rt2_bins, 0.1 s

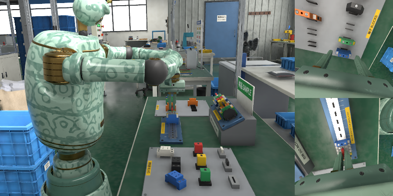R 474 61 85, -1 0 -100, -100 1 1, 6. L 474 432 67, 0 0 -100, -100 1 0, 70. Base. Camera 445 -1066 427, -7 96 -26, 100 7 -3

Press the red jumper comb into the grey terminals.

0 128 128 126 128 128 128 254 128 128 128 128 128 128 93 128 128 128
